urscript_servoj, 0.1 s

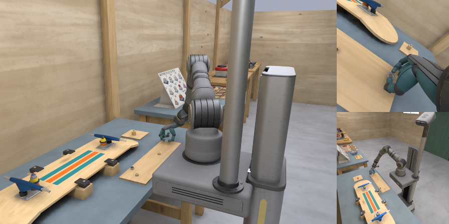R joints 65 51 0 96 60 47 -108, 343 -322 13, 0 26 -97, 100 0 0, 8, tips 15 24 91, 15 52 92, 6 37 55. Torso joints 574. Base. Camera -159 841 559, 37 -88 -29, -92 -39 1
servoj([1.1355, 0.8888, 0.0010, 1.6750, 1.0445, 0.8166, -1.8808])
rq_move(229)
set_thumb([0.015, 0.024, 0.091])
set_index([0.015, 0.052, 0.092])
set_middle([0.006, 0.037, 0.055])
set_torso([0.574])
set_base([0.000, 0.000, 0.0000])

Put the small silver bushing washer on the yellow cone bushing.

servoj([1.0917, 0.7543, -0.0072, 1.7404, 1.0024, 0.8519, -1.7996])
rq_move(255)
set_thumb([0.014, 0.026, 0.089])
set_index([0.016, 0.048, 0.090])
set_middle([0.006, 0.038, 0.054])
set_base([0.000, 0.000, -0.0001])
